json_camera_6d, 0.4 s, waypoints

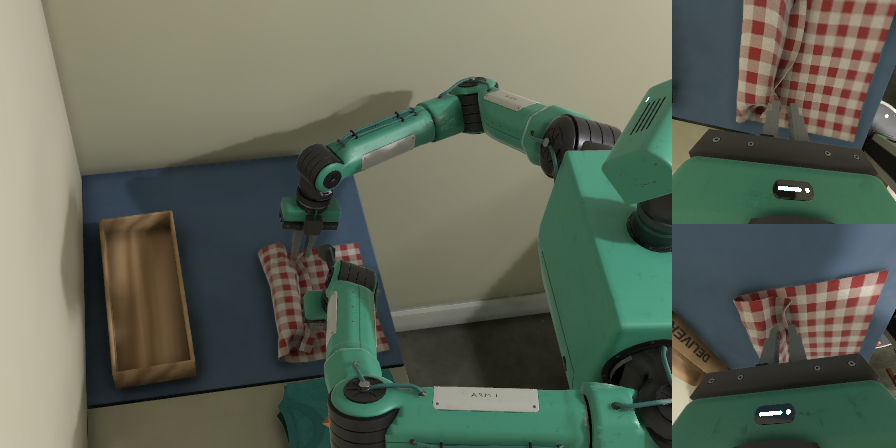R -70 53 1896, -20 77 61, 96 2 29, 14. L -30 191 1789, -27 41 87, 96 1 29, 14. Base. Camera 1554, 6 -64 -77
{"right": {"position": [-0.070, 0.053, 1.896], "rotation": [-0.209, -0.642, 0.738, 0.958, 0.018, 0.287], "gripper": 0.014}, "left": {"position": [-0.030, 0.191, 1.789], "rotation": [-0.111, -0.910, 0.399, 0.956, 0.011, 0.292], "gripper": 0.014}, "base": [0.000, 0.000, 0.000]}

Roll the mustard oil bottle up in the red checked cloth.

{"right": {"position": [-0.072, 0.059, 1.851], "rotation": [-0.196, -0.691, 0.695, 0.961, 0.004, 0.276], "gripper": 0.034}, "left": {"position": [-0.017, 0.189, 1.738], "rotation": [-0.099, -0.965, 0.243, 0.962, -0.030, 0.271], "gripper": 0.029}, "base": [0.000, 0.000, 0.000]}
